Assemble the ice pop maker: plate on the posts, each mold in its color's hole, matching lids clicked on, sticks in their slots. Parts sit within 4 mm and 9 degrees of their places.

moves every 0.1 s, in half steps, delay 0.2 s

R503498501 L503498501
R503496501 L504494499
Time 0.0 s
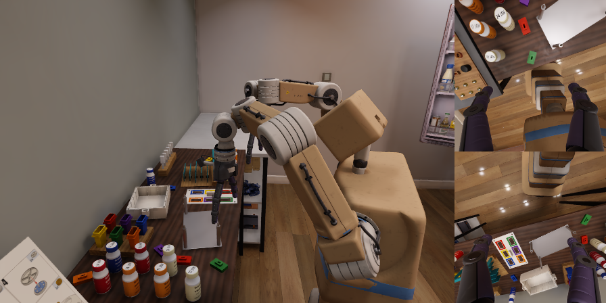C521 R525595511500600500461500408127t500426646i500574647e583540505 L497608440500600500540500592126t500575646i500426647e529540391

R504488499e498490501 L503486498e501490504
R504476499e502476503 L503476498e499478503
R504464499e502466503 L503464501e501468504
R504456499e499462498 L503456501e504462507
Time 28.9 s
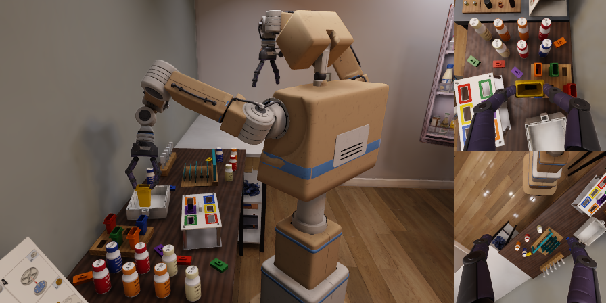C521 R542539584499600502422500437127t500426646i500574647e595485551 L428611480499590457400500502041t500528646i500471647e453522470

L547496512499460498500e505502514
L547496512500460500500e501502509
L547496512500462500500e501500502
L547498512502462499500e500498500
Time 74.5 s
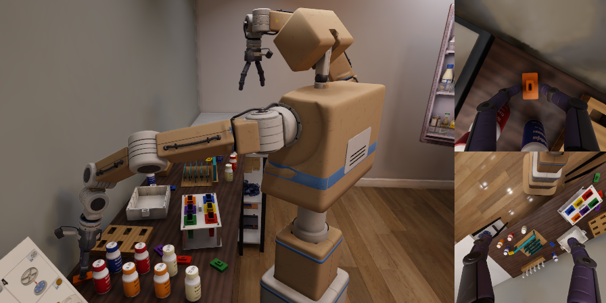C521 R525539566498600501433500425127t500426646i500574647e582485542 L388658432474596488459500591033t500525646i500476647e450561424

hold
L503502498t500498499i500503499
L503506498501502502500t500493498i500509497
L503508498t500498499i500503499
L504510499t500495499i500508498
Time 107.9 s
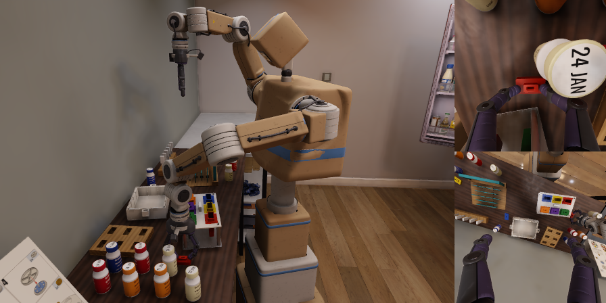C521 R456539537498600499520500402127t500426646i500574647e509486567 L461661451500600501400500507032t500524646i500476646e496556426

Lt500495500
Lt500501500i500505500
Lt500501500i500504500
Lt500498499i500502499
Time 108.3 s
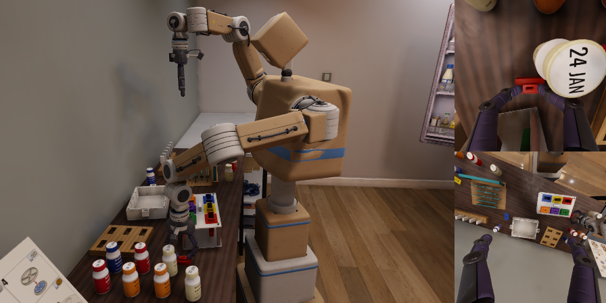C521 R456539537498600499520500402127t500426646i500574647e509486567 L461661451500600501400499507024t500520646i500479646e496556426

Lt500493498i500505498
Lt500491497i500508497
Lt500492498i500509498
L506496501
L506470501499502498500
L504442502500506500500
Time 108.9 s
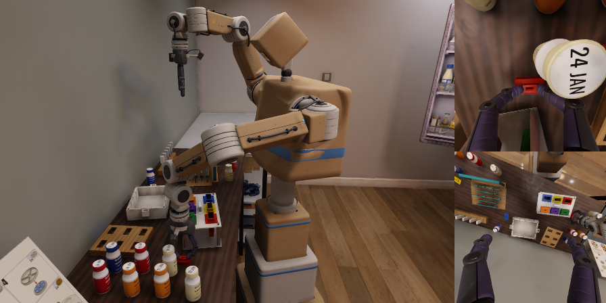C521 R456539537498600499520500402127t500426646i500574647e509486567 L461661451500600501400499507021t500519645i500481645e497556426

L502432503500516500500
L505438504500528500500i500510496
L506442506499536498500
L507440507499540498500
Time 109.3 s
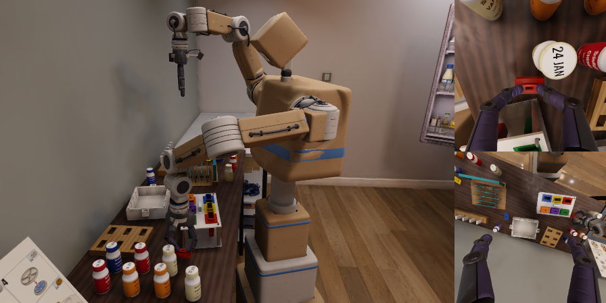C521 R456539537498600499520500402127t500426646i500574647e509485567 L461652451499600501401499513021t500518645i500481646e497550423

L511440512500540500500
L513444515500540500500
L516446520500540500500
L521450527500540500500
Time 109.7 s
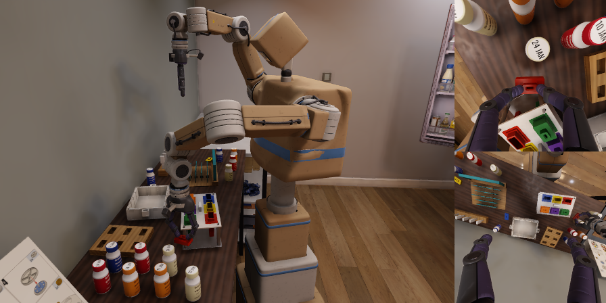C521 R456539537498600499520500402127t500426646i500574647e509485567 L462640452500600501408499539021t500518646i500481646e498540423

L527456533499540498500e503462515
L530464538499538498500e500466522
L533474543500538500500
L536482546502540499500
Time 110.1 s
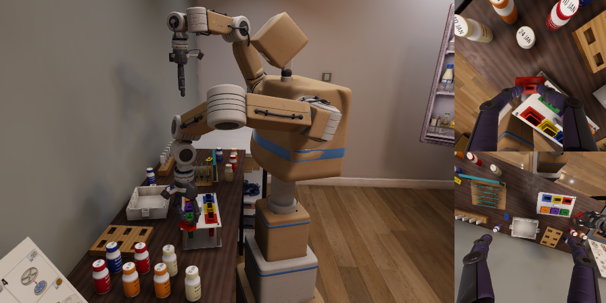C521 R456539537498600499520500402127t500426646i500574647e509485567 L466630457500600500424500565021t500518646i500481646e499531424

L536488546501540497500
L537494548500540500500
L537498548500540500500
L537504548500538500500
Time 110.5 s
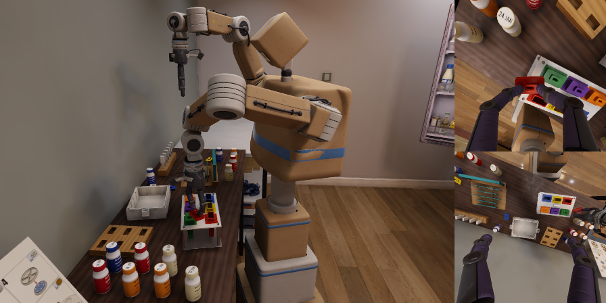C521 R456539537498600499520500402127t500426646i500574647e509485567 L473626466500600500445500584021t500518646i500481646e499527428

L536512546502538499500
L532522541502538499500
L522530526500532500500
L512534514500524500500
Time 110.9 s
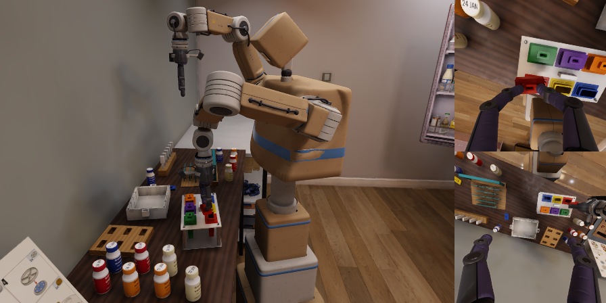C521 R456539537498600499520500402127t500426646i500574647e509485567 L481628476500600500472500596021t500518646i500481646e497527434

L506522506500514500500
hold
L503498501
hold
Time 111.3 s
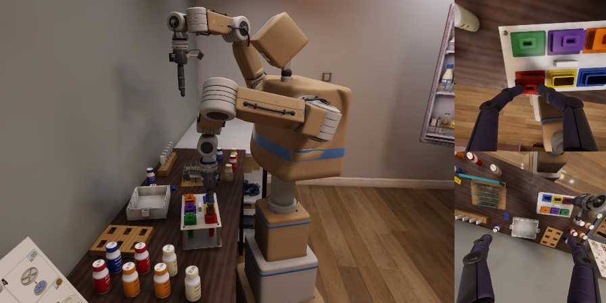C521 R456539537498600499520500402127t500426646i500574647e509486567 L483634480501600500490500599021t500518646i500481646e495531438

hold
L503500501
L503502501
L503508501
L503510501
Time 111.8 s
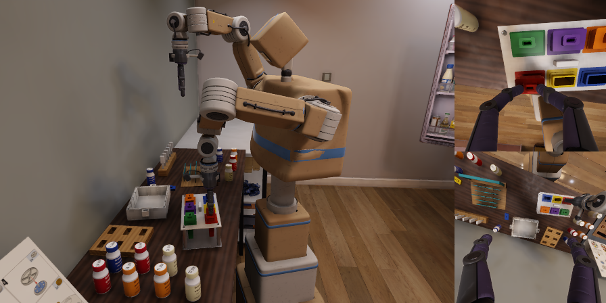C521 R456539537498600499520500402127t500426646i500574647e509485567 L483634480501600500490500600021t500518646i500481646e495531439

L503512501
L504512502
L504512502
L503516501
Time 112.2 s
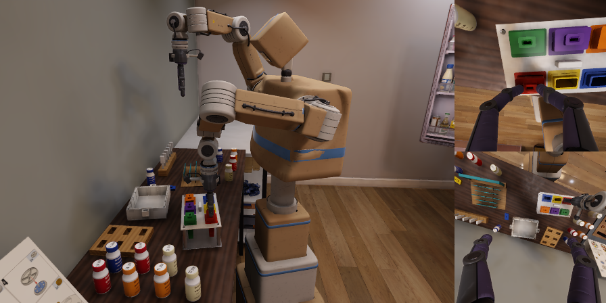C521 R456539537498600499520500402127t500426646i500574647e509485567 L484637480501600500490500600021t500518646i500481646e494533439

L504522499500498500500
L504526499
hold
hold
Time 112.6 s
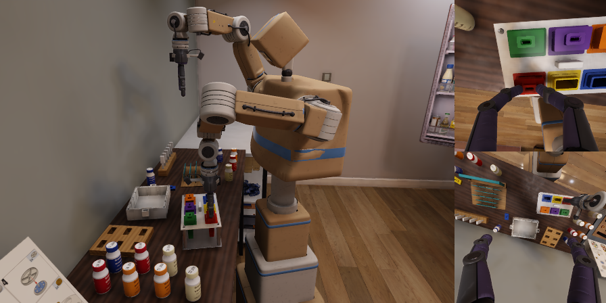C521 R456539537498600499520500402127t500426646i500574647e509485567 L484638480500600500490500599021t500517645i500480644e494534439

hold
R493514512t500512500i500488500 L505514497t500497500i500506500
R486532526 L505504497t500499500i500501500
R474554544499502498500t500510499i500489499 L503500498t500502500i500497500
R469568557499504498500t500507499i500490499 L504492499
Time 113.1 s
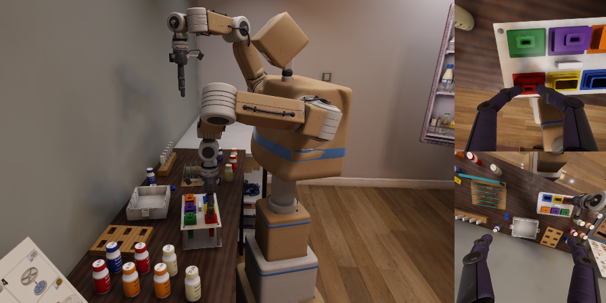C521 R455541538498600499520500402126t500429647i500571647e508486568 L483638480500600501489499599021t500517644i500480644e494534439

R464580565498504501500t500506500i500489500 L504468499e507472503
R464580568498504501500t500506500i500488500 L505442497t500502500
R465580567t500506500i500488500 L513428487t500505501i500500501
R464584565500504500500t500507500i500488500 L520426469t500505501i500499501
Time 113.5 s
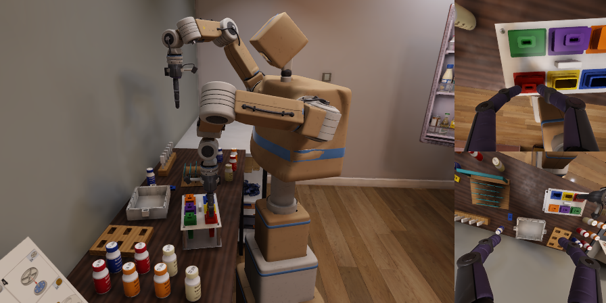C521 R448555549499600499518499402097t500442646i500555646e497489584 L483635480500600500489500599025t500519644i500477644e495532439

R464586558498504501500t500508500i500488500 L527438451t500504501i500498501
R466590554497502499500t500508500i500488500e449558549 L534448436t500503501i500498501
R470596549497502499500t500508500i500488500e448568547 L541460424
R474600544500504500500t500508500i500488500e452572540 L545468419
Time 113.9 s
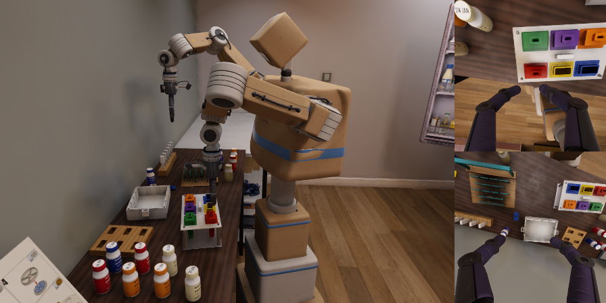C521 R440573562499600497516497401074t500450646i500541647e487497598 L487621474500600500489500599031t500524645i500476645e501521431

R480602538500504500500t500509500i500488500e457574533 L542476426
R484604533498504501500t500512500i500493500e461574528 L536480435
R486604529t500512500i500495500e466578525 L526486453
R486608526498502501500t500512500i500496500e469582518 L518490469
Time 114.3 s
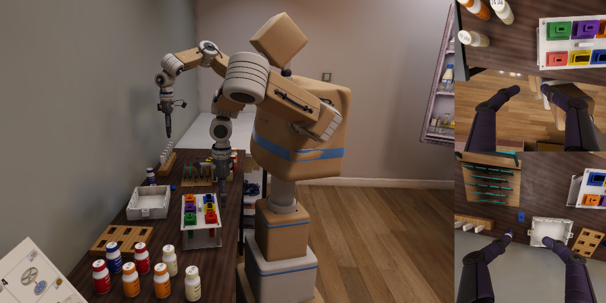C521 R433595572500600496514496401050t500461646i500526647e477512607 L495614458500600501489499599035t500526646i500475646e512515415

R490608521498504501500t500505500i500499500e472584512 L510494486
R492610517t500507498i500487496
R495610513498504501500t500505500i500499500 L503498501
R497608509t500508498i500489497e484580494
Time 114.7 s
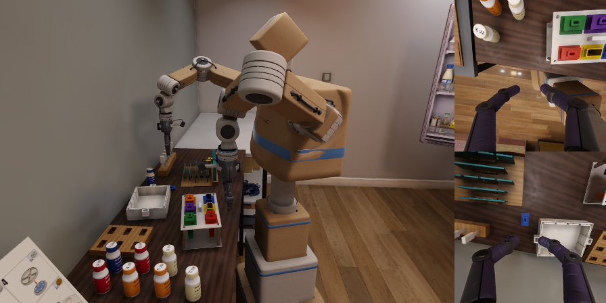C521 R430618577501600495511495401030t500475646i500521647e470528612 L499612451500600501489499599035t500526646i500475646e518515408

R500606507498502501500t500517494i500479490e487582492
R501606504498504501500t500500501i500504501e490578482
R501588502
R502564499
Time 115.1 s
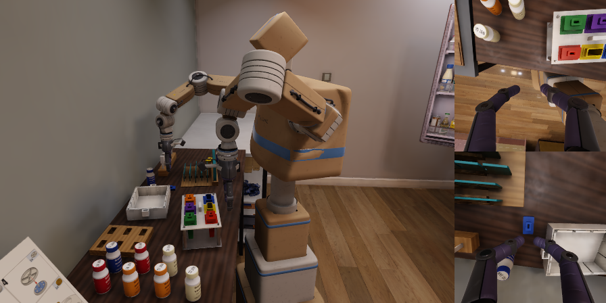C521 R428642579501600494509494401007t500485643i500508643e467545611 L499612451500600500489500599035t500526646i500475646e518514408

R503534501i500507502
R503508501
Rt500499500
hold
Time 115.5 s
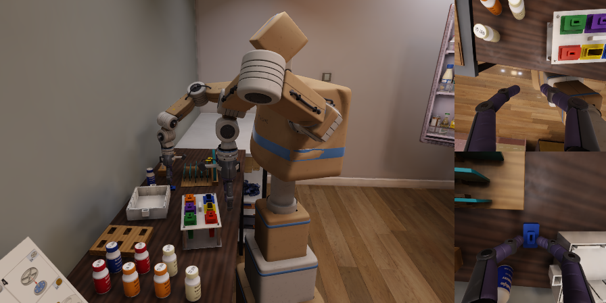C521 R428658580501600493508493401022t500480646i500519646e466555608 L499612451501600500489500599035t500526646i500475646e518514408

hold
hold
L503500498
R504494499
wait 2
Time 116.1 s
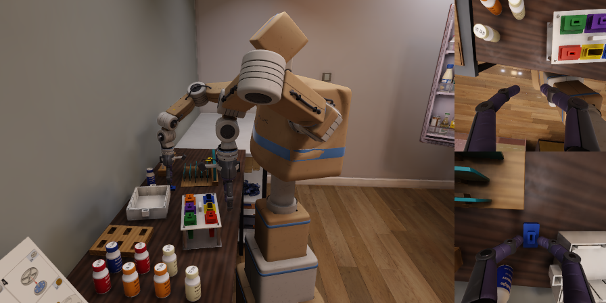C521 R428658580500600493508493401024t500480646i500519646e466555609 L499612451501600500489500599035t500526646i500475646e518514408

hold
R499502496
R497506492
R500510493
R502510499
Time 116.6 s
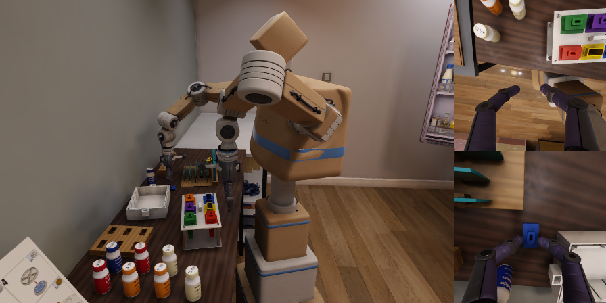C521 R428657579500600493508493401024t500479646i500519646e466555608 L499612451500600500489500599035t500526646i500475646e518515408

R503510501
R503508501
hold
hold
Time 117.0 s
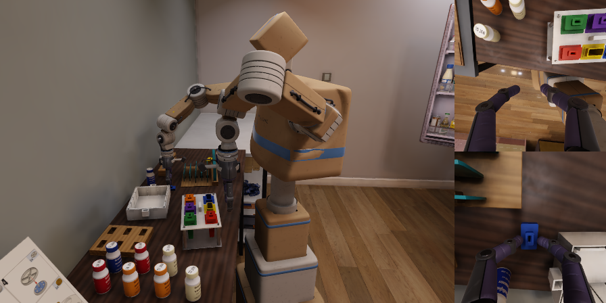C521 R428660579501600493508493401024t500479646i500519646e466557607 L499612451500600500489500599035t500526646i500475646e518515408

hold
Rt500505500i500496500
hold
Rt500505500i500496500
Rt500505500i500501500
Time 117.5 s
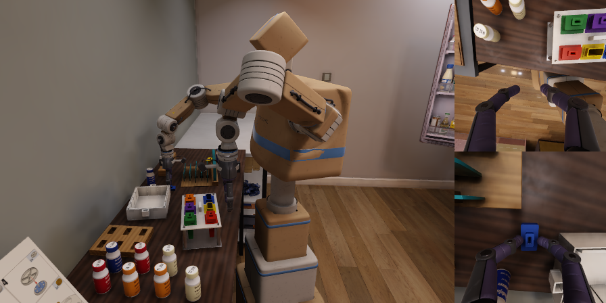C521 R427661579500600493508493401022t500481646i500519646e466558606 L499612451500600500489500599035t500526646i500475646e518515408

Rt500506500
Rt500506500
Rt500507499
Rt500507499
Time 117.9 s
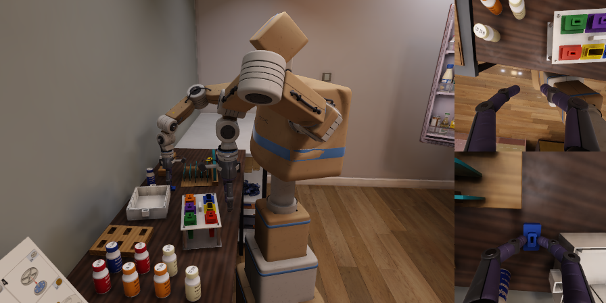C521 R427661579500600493508493401018t500486647i500520647e466558606 L499612451500600500489500599035t500526646i500475646e518515408

Rt500507499
Rt500504498i500494498
Rt500506497i500487496
Rt500510494i500481493
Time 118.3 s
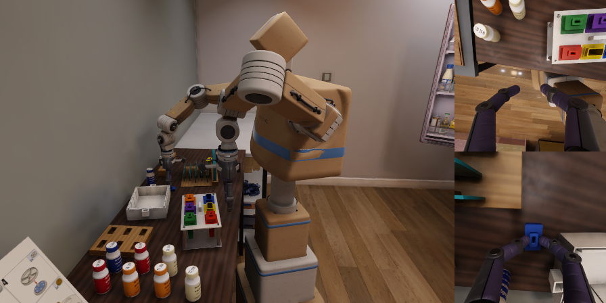C521 R427661579500600493508493401015t500491646i500522647e466558606 L499612451501600500489500599035t500526646i500475646e518515408

Ri500481493
hold
R503482501
R503452501
R503428498500492500500
R505418497499478498500
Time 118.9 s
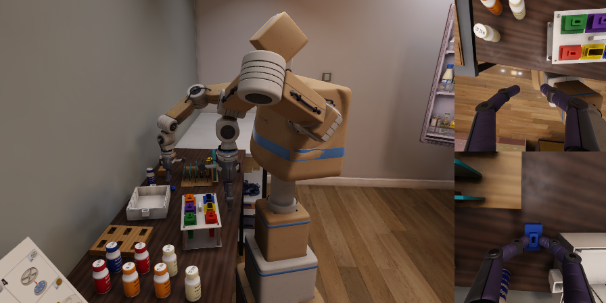C521 R428660579500600493508493401015t500491646i500522647e466557607 L499612451501600500489500599035t500526646i500475646e518515408

R510414491499466498500
R516412484500462500500e503436498
R524418474500462500500
R530424463501460497500
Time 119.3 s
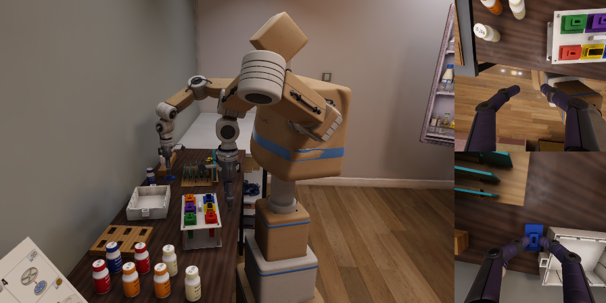C521 R428644578501600493522493403013t500491645i500521647e467546610 L499612451501600500489500599035t500526646i500475646e518515408

R538436453501460497500
R546450443500462500500
R554464437500460500500
R556480433501460497500
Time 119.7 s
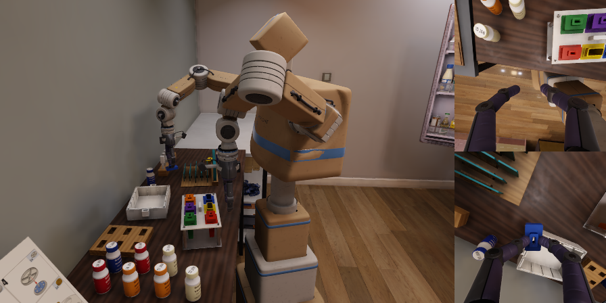C521 R434628571503600494549493413013t500491645i500521647e468534609 L499612451501600500489500599035t500526646i500475646e518515408

R557490430501462497500
R557496430500462500500
R558500429500460500500e495492446
R558500432499462498500e497492442
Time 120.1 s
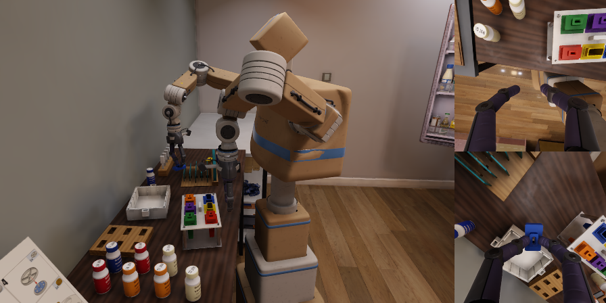C521 R445624557505600495571493430013t500491645i500521647e467530602 L499612451501600500489500599035t500526646i500475646e518515408

R558500432499460498500
R558500429499460498500
R558500432500462500500
R558500432498462501500
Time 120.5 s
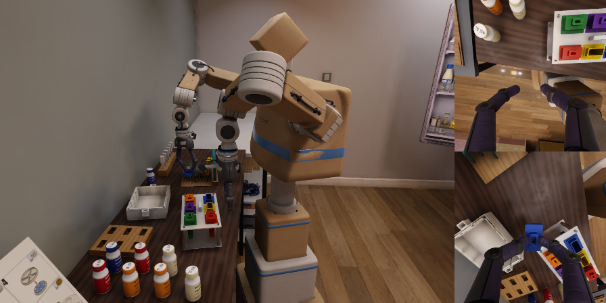C521 R457624542506600497589493454013t500491645i500521647e467528590 L499612451501600500489500599035t500526646i500475646e518515408

R558504432497462499500
R555508432499460498500
R551514437500462500500
R547520444500466500500e519510432
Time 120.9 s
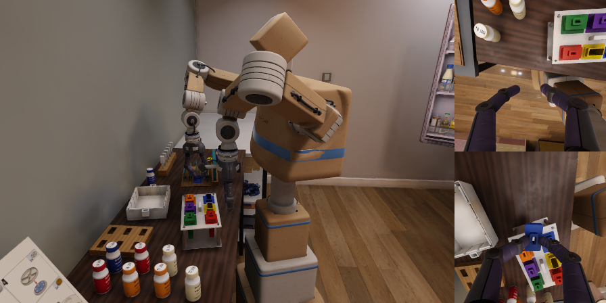C521 R469625527507600499598493481013t500491645i500521647e468529576 L499612451500600500489500599035t500526646i500475646e518515408

R537526458497472499500
R523534477497480499500
R512530492498488501500
R503514501500494500500
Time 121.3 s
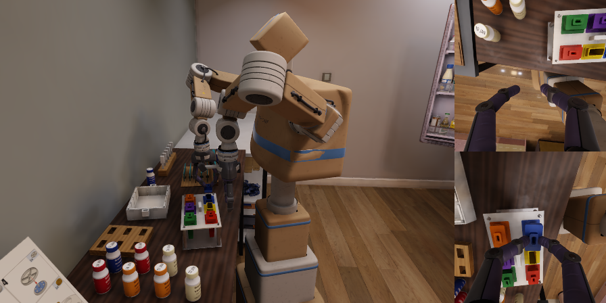C521 R479629515507600501600493506013t500491645i500521647e472531562 L499612450500600500489500599035t500526646i500475646e518515408

R501500502500498500500
hold
hold
R502498503
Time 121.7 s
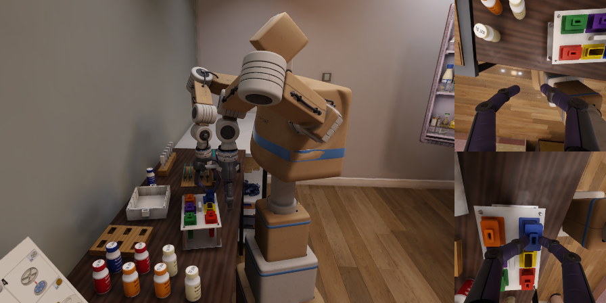C521 R480634513508600501599492512013t500491645i500521647e472534559 L499612451501600500489500599035t500526646i500475646e518515408

hold
R502500506
hold
R502498506
hold
